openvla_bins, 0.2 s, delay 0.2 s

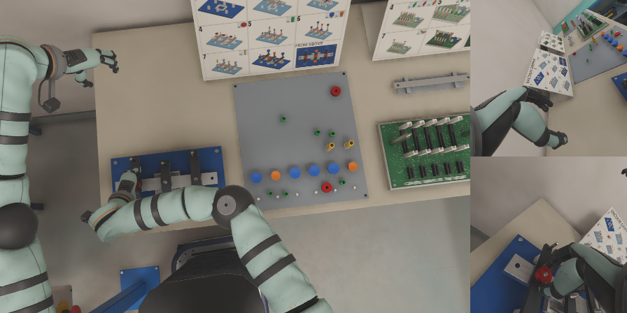R -279 80 986, 0 17 99, 13 -98 17, 21, tips 6 23 104, 21 56 105, 6 57 105. L -297 -180 789, 1 17 99, -79 61 -10, 50, tips 13 -8 105, 20 -71 106, 5 -71 106. Base. Camera 1042, 0 -17 -99

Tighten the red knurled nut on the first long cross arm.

129 128 128 129 128 128 23 130 132 126 128 126 127 128 127 128 128 128 128 128 128 128 158 128 128 128 128 128 128 128 128 128 128 128 128
